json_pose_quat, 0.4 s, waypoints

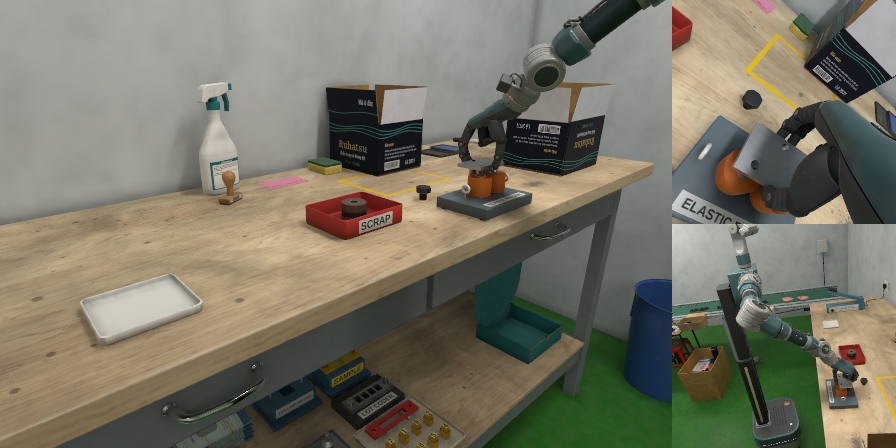R 415 -513 102, 0 1 -100, 98 -19 -1, 54, tips 15 12 124, 24 81 125, 6 81 125, -10 43 56, -22 42 51. Base. Camera 47 443 317, 60 -72 -35, -77 -63 -2
{"arm": {"position": [0.415, -0.513, 0.102], "rotation": [0.007, -0.770, -0.638, -0.003], "gripper": 0.054, "thumb": [0.015, 0.012, 0.124], "index": [0.024, 0.081, 0.125], "middle": [0.006, 0.081, 0.125], "ring": [-0.010, 0.043, 0.056], "little": [-0.022, 0.042, 0.051]}, "base": [0.000, 0.000, 0.000]}

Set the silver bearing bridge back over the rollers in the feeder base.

{"arm": {"position": [0.415, -0.514, 0.092], "gripper": 0.039, "thumb": [0.016, 0.034, 0.121], "index": [0.023, 0.071, 0.124], "middle": [0.006, 0.069, 0.123], "ring": [-0.011, 0.042, 0.056], "little": [-0.021, 0.041, 0.051]}}
